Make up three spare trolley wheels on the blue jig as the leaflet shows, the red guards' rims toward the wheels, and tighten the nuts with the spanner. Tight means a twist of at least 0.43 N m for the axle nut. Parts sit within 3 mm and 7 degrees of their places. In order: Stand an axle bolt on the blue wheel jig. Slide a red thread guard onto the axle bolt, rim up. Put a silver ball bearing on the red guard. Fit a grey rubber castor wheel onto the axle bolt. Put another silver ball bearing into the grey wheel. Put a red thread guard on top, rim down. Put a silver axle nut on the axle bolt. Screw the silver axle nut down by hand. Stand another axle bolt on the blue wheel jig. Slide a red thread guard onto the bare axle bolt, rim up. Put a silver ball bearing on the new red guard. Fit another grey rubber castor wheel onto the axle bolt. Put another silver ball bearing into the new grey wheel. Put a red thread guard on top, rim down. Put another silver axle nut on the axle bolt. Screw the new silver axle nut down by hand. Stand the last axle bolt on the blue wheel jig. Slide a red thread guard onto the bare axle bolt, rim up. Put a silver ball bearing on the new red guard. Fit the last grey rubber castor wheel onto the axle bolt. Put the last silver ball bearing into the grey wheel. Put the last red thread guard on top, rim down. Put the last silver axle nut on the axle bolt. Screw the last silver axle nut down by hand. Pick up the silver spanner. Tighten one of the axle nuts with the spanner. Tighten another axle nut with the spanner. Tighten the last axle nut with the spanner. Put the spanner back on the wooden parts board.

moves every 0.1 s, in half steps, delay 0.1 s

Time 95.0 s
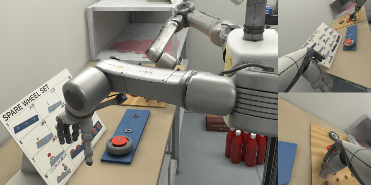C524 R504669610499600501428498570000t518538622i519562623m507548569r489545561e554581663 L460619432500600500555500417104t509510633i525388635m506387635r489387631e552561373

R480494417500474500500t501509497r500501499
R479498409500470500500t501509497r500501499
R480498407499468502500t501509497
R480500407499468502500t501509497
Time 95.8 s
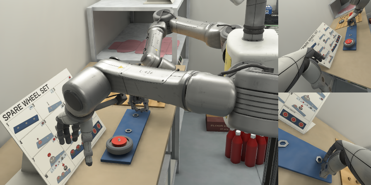C524 R494669573497600501406497534001t518538622i519562623m507548568r489546560e527586644 L460620432500600500555500417104t509510633i525388635m506387635r489387631e552561373

R480498410499468502500t500509497e449500442
R480498410499468502500t500509497
R479498409499468502500t500509497
R480494410497468501500t500509497
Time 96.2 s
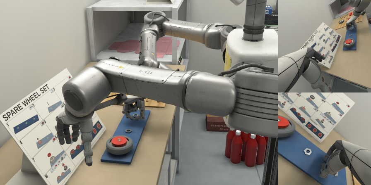C524 R490669554497600501401497511001t518538622i519562623m507548568r489546560e516586632 L460620432500600500555500417104t509510633i525388635m506387635r489387631e552561373

R479488412497468501500t500509497
R480480415499468502500t500509497
R480470415499468502500t500509497
R480460417499468502500t500509497
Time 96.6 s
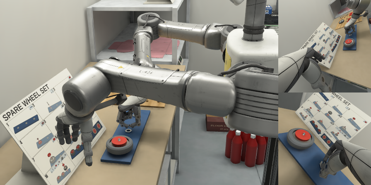C524 R485666536497600500401497489001t518538622i519562623m507548568r489546560e509584621 L460620432500600500555500417104t509510633i525388635m506387635r489387631e552561373

R481458420497468501500t500509497
R481466420497468501500t500509497
R479474419499470502500t500509497
R483486428499474502500t500509497
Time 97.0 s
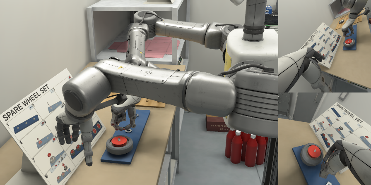C524 R480659519496600500406496467001t518538622i519562623m507548568r489546560e505580611 L460619432500600500555500417104t509510633i525388635m506387635r489387631e552561373

R486492442497478501500t500509497
R492498464497486501500t500509497
R495498481497492501500t500509497
R498498492t500509497
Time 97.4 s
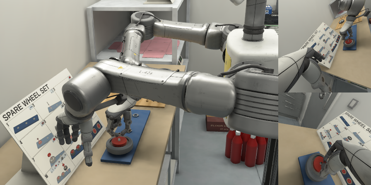C524 R478658510496600499410496456001t518538622i519562623m507548568r489546560e503580605 L460620432500600500555500417104t509510633i525388635m506387635r489387631e552561373

Rt500509497
R503500499t500509497
Rt500509497
R502498501t500509497
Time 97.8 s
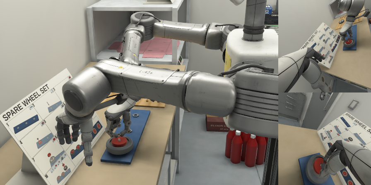C524 R478658509496600498410496456001t518538622i519562623m507548568r489546560e503581604 L460620432500600500555500417104t509510633i525388635m506387635r489387631e552561373

R502498501t500509497
Rt500509497
Rt500509497
Rt500509497
Rt500509497
Rt500509497
R502498504t500509497
Rt500509497
Rt500509497
Rt500509497
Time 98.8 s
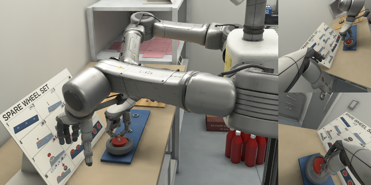C524 R478658509496600498410496456001t518538622i519562623m507548568r489546560e503580605 L460620432500600500555500417104t509510633i525388635m506387635r489387631e552561373

Rt500509497
R502502501t500509497
R502508501t500509497
R503514502t500509497
R503514502t500509497
R503510502t500509497
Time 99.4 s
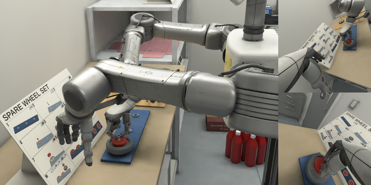C524 R478661509496600498410496456001t518538622i519562623m507548568r489546560e503582605 L460620432500600500555500417104t509510633i525388635m506387635r489387631e552561373

R502502501t500509497
Rt500509497
Rt500509497
Rt500509497
R502498501501500498500t500508497i502492497
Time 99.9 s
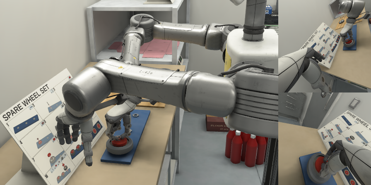C524 R478662509496600498410496456001t518538622i519562623m507548568r489546560e503583604 L460620432500600500555500417104t509510633i525388635m506387635r489387631e552561373

R502498501503504495500t500508497
R502498501504528493500t500508498
R504498500501570494500t500507498i501493497
R504498500501602498500t500507498
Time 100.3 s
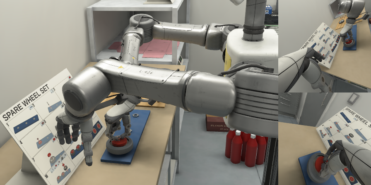C524 R478661509501600500403501477001t518538622i520562623m507548568r489546560e501583599 L460619432500600500555500417104t509510633i525388635m506387635r489387631e552561373

R503498499502616501500t500507497
R503498499502616501500t500507497
R504500500502616501500t500507497e495498386
R506500501502616501500t500507498e504462380
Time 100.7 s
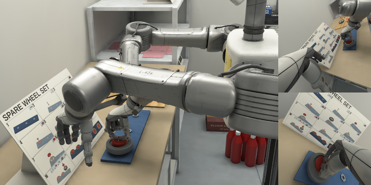C524 R478662509501600499416501554001t518538622i520562623m507548568r489546560e499586578 L460620432500600500555500417104t509510633i525388635m506387635r489387631e552561373

R504498500504616500500t500507498e513444381
R504498500503616499500t500507498e516458397
R503498499500618500500t500507497e515480418
R500498500500618500500t500507497e511506441
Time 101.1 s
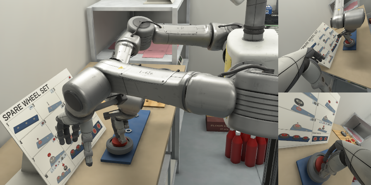C524 R478662509500600500483500598001t518538622i520562623m507548568r489546560e501577559 L460620431500600500555500417104t509510633i525388635m506387635r489387631e552561373

R500498500500616500500t500507498e506522464
R502498501500616500500
R503498499498616499500
R502500501498616499500e490552527
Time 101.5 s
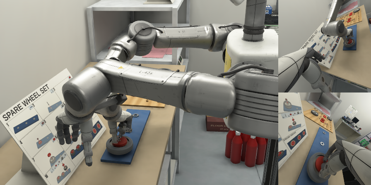C524 R478661509499600500561500580001t518538622i520562623m507548568r489546560e501583556 L460620431500600500555500417104t509510633i525388635m506387635r489387631e552561373

R501500503498614499500
R501500503498614499500
R501500503497616501500
R501498503497616501500
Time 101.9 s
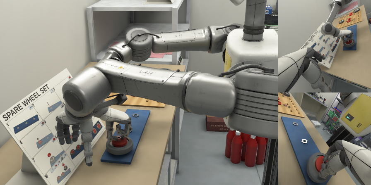C524 R478662508499600501599501511001t518538622i520562623m507548568r489546560e499590569 L460620432500600500555500417104t509510633i525388635m506387635r489387631e552561373

R501498503498616499500
R501498503498616499500
R501498503497616501500
R502498504496616502500
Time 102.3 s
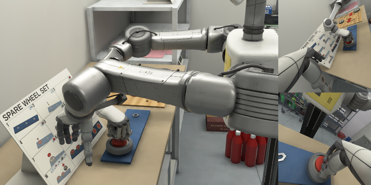C524 R477662508500600502576502435001t518538622i520562623m507548568r489546560e499591591 L460620432500600501555500417104t509510633i525388635m506387635r489387631e552561373

R502498504494618501500e523468604
R502498504494616501500
R502498504496616502500
R502498504496592502500
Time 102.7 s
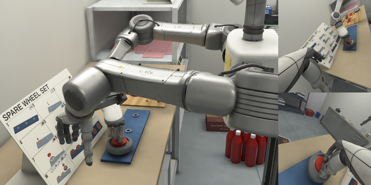C524 R477662509500600502504502400001t518538622i520562623m507548568r489546560e504579606 L460619432500600500555500417104t509510633i525388635m506387635r489387631e552561373

R502496504494548501500
hold
R502498504
hold
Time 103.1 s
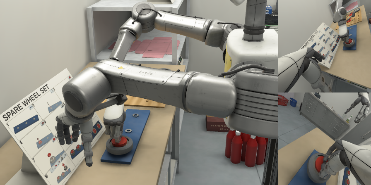C524 R477662509500600499483500401001t518538622i520562623m507548568r489546560e505571606 L460620432500600500555500417104t509510633i525388635m506387635r489387631e552561373

hold
hold
Rt501504499i500497499
R502498501502498501500t500500499i500499500
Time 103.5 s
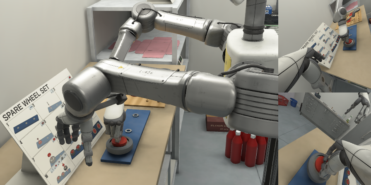C524 R477662509500600499483499401001t518538622i520562624m507548568r489546560e505571606 L460620432500600500555500417104t509510633i525388635m506387635r489387631e552561373

R502498501502496501500t500499500i500501500
R502498501500486500500
R504498500500450500500t500499500i500501500
R503496502500412500500i500501500
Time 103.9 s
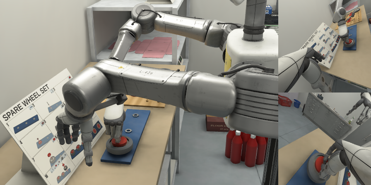C524 R478661509499600500498500400004t517536622i520564624m507548568r489546560e504577607 L460619431500600500555500417104t509510633i525388635m506387635r489387631e552561373

R502494501500390500500t500498500i500502500
R503492499501384498500i500502499
R504492498501384498500
R504492498501384498500t500501500
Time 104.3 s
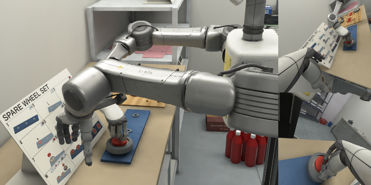C524 R477661509500600500570500428007t517534622i519566623m507548568r489546560e500591595 L460620432500600500555500417104t509510633i525388635m506387635r489387631e552561373

R504492500502382501500t500501500m500499504r500499504
R504494500502384501500t500500499i499501501m500499506r500499506
R504498500503384502500t500499500m500500506r500499506
R504498498504384500500m499500507r500499506
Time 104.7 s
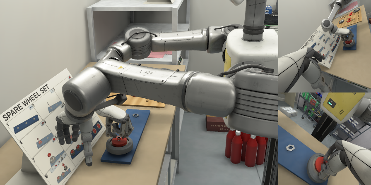C524 R478660509500600498600500502007t517534622i519567624m507547573r489545566e498591573 L460620432500600500555500417104t509510633i525388635m506387635r489387631e552561373

R504498500506384501500m499500506r500498505
R504496500503384502500m500500502
R504496500503384502500m500500502e515452434
R503496502503382502500
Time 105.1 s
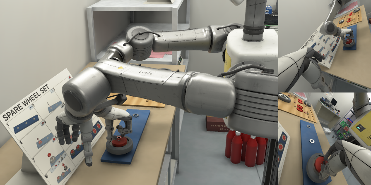C524 R478660509501600499567501574007t517534622i519568624m507547578r489543571e500584558 L460620431500600500555500417104t509510633i525388635m506387635r489387631e552561373

R503498502502384504500
R503498502501384503500
R503496502502384501500
R502496501502384501500
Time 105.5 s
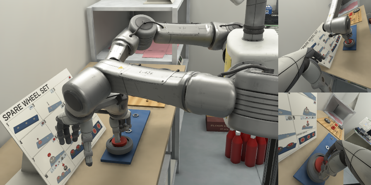C524 R478660509501600499492501600007t517534622i519568624m507547580r489543571e502572556 L460620432500600500555500417104t509510633i525388635m506387635r489387631e552561373

R501496503501384503500
R503496502501384503500
R503496502502386501500
R503498502500386500500e507456561
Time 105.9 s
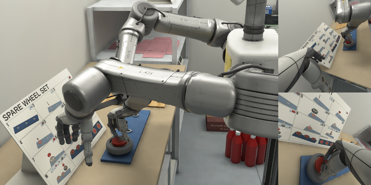C524 R478660509500600501421500562007t517534622i519568624m507547580r489543571e504561564 L460620432500600501555500417104t509510633i525388635m506387635r489387631e552561373

R502498504500386500500
R502496504497386501500
R502496504497386501500
R502498504498394499500
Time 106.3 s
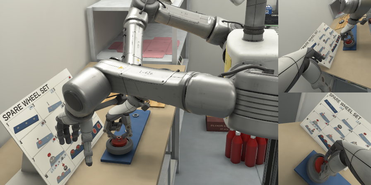C524 R478660509500600501401500485007t517534622i519568624m507547580r489543571e505555581 L460619432500600501555500417104t509510633i525388635m506387635r489387631e552562373

R501498503497430501500
hold
hold
hold
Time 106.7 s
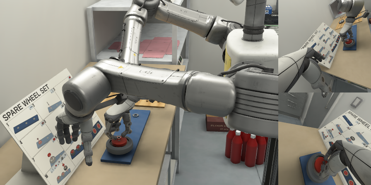C524 R478660509499600500410499455007t517534622i519568624m507547580r489543571e506554588 L460620431500600500555500417104t509510633i525388635m506387635r489387631e552561373

Rt500501500i500498500
R503498502498502499500t501505500i500494500
R503498502501504498500
R502498501500512500500t501505500i501494499e499498483
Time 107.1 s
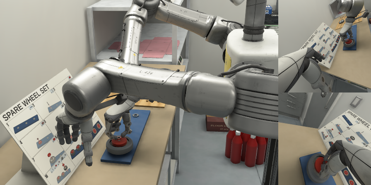C524 R478660509500600500410500457001t518538622i519563624m507547580r489543571e506555588 L460620432500600500555500417104t509510633i525388635m506387635r489387631e552561373

R502500501500548500500t501505500i501494499
R504500500500588500500t500501500i500499499
R504500500500612500500t500503499i500497498e490518407
R503500499502616501500t501505498i501495497m500500497r500501498
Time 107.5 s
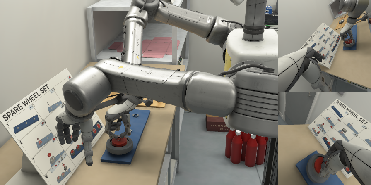C524 R478660509500600499400501507000t518539622i519562624m507547580r489543571e505556577 L460619432500600500555500417104t509510633i525388635m506387635r489387631e552561373

R503500499503616499500r500500497
R504500500503616499500t501506498i501493497m500500496r500500497
R503500502502618501500t501507497m500500497r500500497
R504500500502618501500t501508497i501492496m500500497r500500497
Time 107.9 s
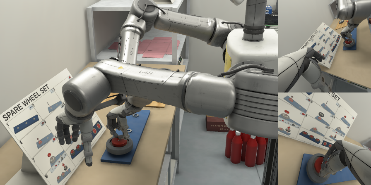C524 R478660509500600499437500578000t518539622i519562624m507547575r489544567e503563561 L460620432500600500555500417104t509510633i525388635m506387635r489387631e552561373

R503500499501616498500t501508497m500500497r500500497
R503500499501616498500
R502500501500616500500t501508497m500500497r500501497
R502500501500616500500
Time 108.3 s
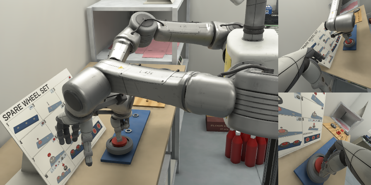C524 R478660509500600500514500599000t518539622i519562624m507547572r489544564e502576555 L460620431500600500555500417104t509510633i525388635m506387635r489387631e552561373

R502500501498616499500t501508497m500500497r500501498
R503500502498614499500
R502500504500616500500t501508497m500501498r500501498
R501502503500616500500
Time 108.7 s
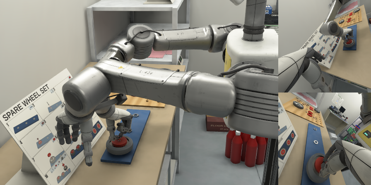C524 R478660509500600500581500558000t518539622i519562624m507547569r489545561e500587560 L460620432500600500555500417104t509510633i525388635m506387635r489387631e552561373

R501500503498616499500e489534571 Le494506499
R501500503497616501500
R502500504497616501500
R502500504496616500500
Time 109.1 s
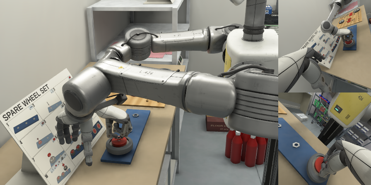C524 R478660509499600501598501480000t518539622i519562624m507548568r489546560e498591577 L460620432500600501555500417104t509510633i525388635m506387635r489387631e552561373

R502500504496616500500
R501500503496618500500
R502500504496618500500
R502500504497616501500
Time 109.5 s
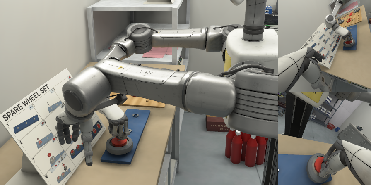C524 R477660509500600501552501415000t518539622i519562624m507548568r489546560e501590600 L460620432500600501555500417104t509510633i525388635m506387635r489387631e552561373

R503500502497616501500
R503500502496608500500e520394522
R503498502494570501500
R502498504496528502500
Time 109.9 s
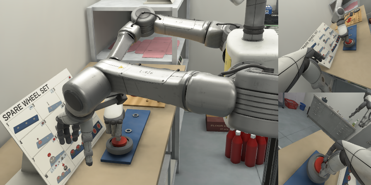C524 R478660509500600501485501401000t518539622i519562624m507548568r489546560e505572606 L460620431500600500555500417104t509510633i525388635m506387635r489387631e552562373

hold
R502500504
hold
R503500502500500500500t501506498i501494498r500501500
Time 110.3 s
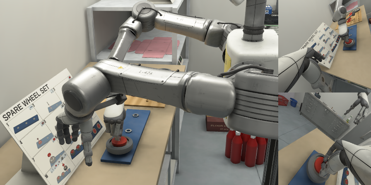C524 R478660509500600500483500401000t518539622i519562624m507548568r489546560e506571606 L460620432500600500555500417104t509510633i525388635m506387635r489387631e552562373

Rt500502499i500498499
R502500501500498500500t500499500i500501500r500499500
R502500501500496500500r500499500
R502500501500486500500t500499500i500501500
